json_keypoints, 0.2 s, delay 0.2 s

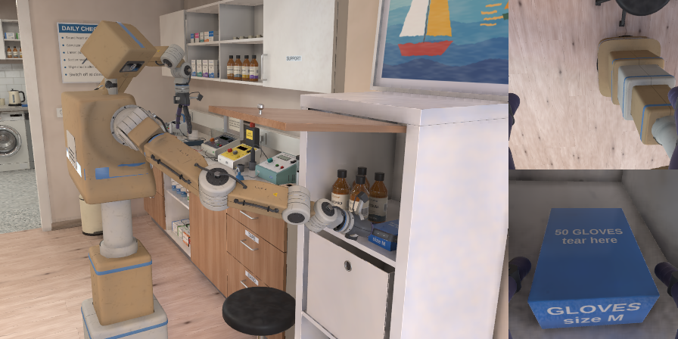R 592 -666 1117, 93 -8 -35, -9 -100 0, 110, tips 0 -63 146, 0 63 147. L 352 279 1297, 0 0 -100, 0 -100 0, 126, tips 0 75 146, 0 -74 147. Camera -286 -1518 1578, 46 85 -24, 88 -48 0
{"right": {"points": [480.0, -655.8, 1158.3, 598.0, -601.4, 1116.7, 586.3, -730.6, 1116.8], "thumb": [0.0, -63.3, 146.1], "index": [0.0, 62.9, 146.5]}, "left": {"points": [352.0, 279.0, 1417.0, 351.9, 206.1, 1297.0, 351.9, 352.2, 1297.1], "thumb": [0.0, 74.6, 146.0], "index": [0.0, -74.0, 146.6]}}

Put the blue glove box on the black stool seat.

{"right": {"points": [492.8, -655.4, 1154.7, 610.9, -601.7, 1112.6, 598.6, -730.6, 1113.0], "thumb": [0.0, -63.1, 145.7], "index": [0.0, 63.0, 146.4]}, "left": {"points": [351.7, 279.1, 1416.9, 351.6, 206.0, 1297.0, 351.6, 352.1, 1296.9]}}
